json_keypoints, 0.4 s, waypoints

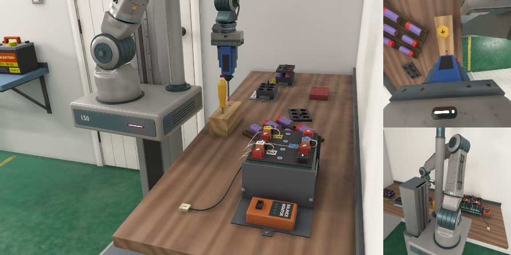R -254 268 234, 1 0 -100, 5 -100 0, 42. Base. Camera 1020 777 583, -81 -43 -40, -45 89 -6
{"arm": {"points": [-254.8, 267.4, 354.4, -255.6, 298.6, 234.4, -252.8, 237.0, 234.3]}, "base": [0.0, 0.0, 0.000]}

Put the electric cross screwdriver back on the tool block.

{"arm": {"points": [-259.2, 268.6, 349.3, -259.8, 294.8, 229.3, -257.4, 243.1, 229.2]}, "base": [0.8, 0.0, 0.000]}
